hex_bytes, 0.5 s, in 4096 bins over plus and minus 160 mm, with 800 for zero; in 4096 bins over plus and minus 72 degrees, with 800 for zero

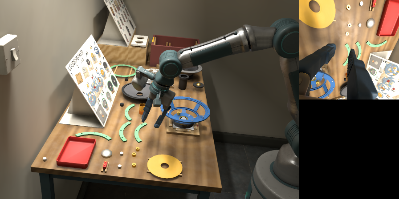R 37 637 995, -26 96 10, -91 -28 32, 38. Base. Camera 762, 4 49 87, 100 -8 0

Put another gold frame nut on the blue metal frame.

9D179ABC380E83D735944800800800
